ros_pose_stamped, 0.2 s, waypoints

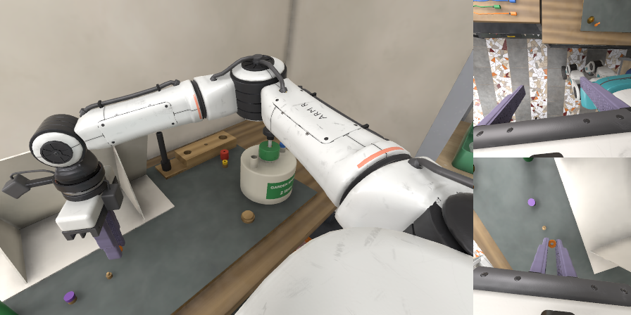R 498 -135 74, 1 0 -100, 75 -66 0, 17. L 230 340 371, 0 0 -100, 0 -100 0, 128. Base. Head -51 35. Camera 125 -69 501, 51 -64 -57, -78 -62 0
right_pose: {position: {x: 0.4982, y: -0.1348, z: 0.0744}, orientation: {x: 0.911, y: 0.411, z: 0.004, w: 0.000}}
right_gripper: {position: 0.0170}
left_pose: {position: {x: 0.2303, y: 0.3403, z: 0.3711}, orientation: {x: 1.000, y: 0.001, z: 0.000, w: 0.001}}
left_gripper: {position: 0.1280}
base: {forward: 0.0000, left: 0.0000, turn_left: 0.000}
head: {pan: -0.899, tilt: 0.611}

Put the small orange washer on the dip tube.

right_pose: {position: {x: 0.4991, y: -0.1852, z: 0.1020}, orientation: {x: 0.933, y: 0.360, z: 0.002, w: 0.001}}
right_gripper: {position: 0.0132}
left_pose: {position: {x: 0.2300, y: 0.3399, z: 0.3714}, orientation: {x: 1.000, y: 0.001, z: 0.001, w: 0.000}}
